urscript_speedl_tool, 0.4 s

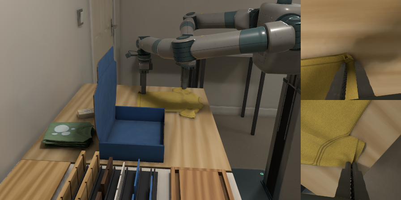R 202 538 1551, 0 100 0, -47 0 89, 3. L -22 543 1477, 0 100 -1, -4 1 100, 19. Base. Camera 557, 1 37 93, 100 -3 0

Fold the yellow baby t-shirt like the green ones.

speedl(in_tool([0.000, 0.000, 0.000, 0.00, 0.00, 0.00]), a=5) # right
rq_move(247) # right
speedl(in_tool([0.001, -0.009, 0.001, -0.02, 0.00, 0.00]), a=5) # left
rq_move(236) # left
set_base([0.000, 0.000, 0.000])
